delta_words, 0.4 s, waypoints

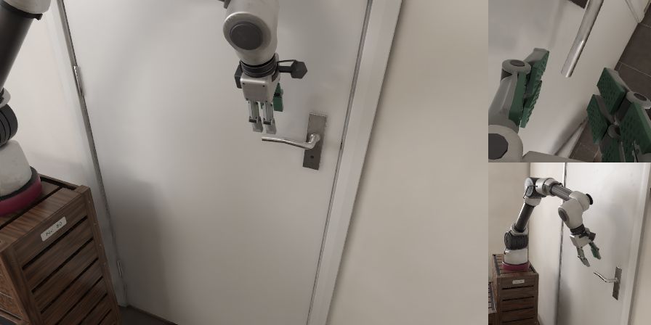R 60 320 723, 19 87 45, -28 49 -83, 51. Camera 1417, 1 52 85, 100 -3 0

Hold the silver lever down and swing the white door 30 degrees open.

R right 17 down 68 away 33 cw 1
